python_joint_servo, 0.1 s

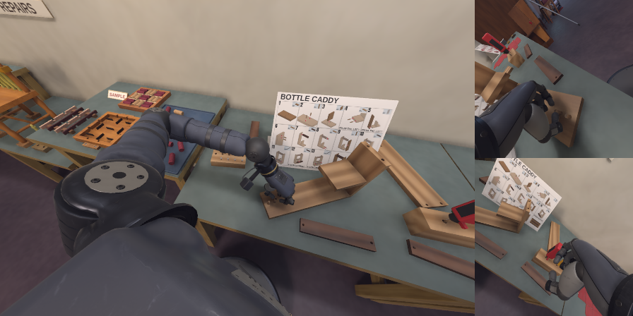R joints 71 79 -41 110 96 -83 2, 469 -361 315, 0 0 -100, 88 48 0, 7, tips 17 31 106, 18 63 108, 7 44 74, -10 40 66, -21 39 59. L joints 59 55 -81 124 74 -50 -13, 384 98 38, 0 0 -100, -20 98 0, 7, tips 18 -31 106, 18 -62 107, 6 -43 73, -10 -40 64, -21 -39 59. Torso joints 662. Base. Head 40 51. Camera 108 49 568, 48 41 -77, 64 -77 0
right.servo_j([1.244, 1.381, -0.715, 1.919, 1.676, -1.448, 0.041])
right.gripper.move(0.007)
right.move_thumb(0.017, 0.031, 0.106)
right.move_index(0.018, 0.063, 0.108)
right.move_middle(0.007, 0.044, 0.074)
right.move_ring(-0.010, 0.040, 0.066)
right.move_little(-0.021, 0.039, 0.059)
left.servo_j([1.035, 0.960, -1.412, 2.172, 1.292, -0.874, -0.225])
left.gripper.move(0.007)
left.move_thumb(0.018, -0.031, 0.106)
left.move_index(0.018, -0.062, 0.107)
left.move_middle(0.006, -0.043, 0.073)
left.move_ring(-0.010, -0.040, 0.064)
left.move_little(-0.021, -0.039, 0.059)
torso.move(0.662)
base.move(0.000, 0.000, 0.000)
head.move(0.699, 0.886)

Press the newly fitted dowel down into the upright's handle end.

right.gripper.move(0.008)
right.move_thumb(0.017, 0.031, 0.107)
right.move_index(0.018, 0.062, 0.108)
right.move_middle(0.006, 0.044, 0.074)
left.servo_j([1.051, 0.933, -1.404, 2.167, 1.307, -0.894, -0.212])
left.move_thumb(0.018, -0.031, 0.107)
left.move_index(0.018, -0.063, 0.107)
left.move_middle(0.007, -0.043, 0.074)
left.move_ring(-0.010, -0.040, 0.066)
head.move(0.697, 0.887)
